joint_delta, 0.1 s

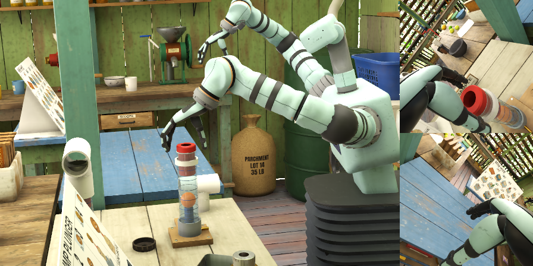R joints 145 88 -89 99 -113 108 -172, 493 -277 362, 0 0 -100, 100 0 0, 81, tips 13 -10 103, 18 89 104, 3 90 105. L joints 84 95 -44 84 120 -94 42, 566 459 241, 0 0 -100, -100 0 0, 76, tips 12 5 105, 18 -83 106, 3 -83 105. Torso joints 164. Base. Camera 481 1836 601, 3 -97 -23, -100 -3 -4

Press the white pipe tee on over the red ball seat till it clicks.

L520491501487506475507499t500500500i500500500m500501501 B500500500
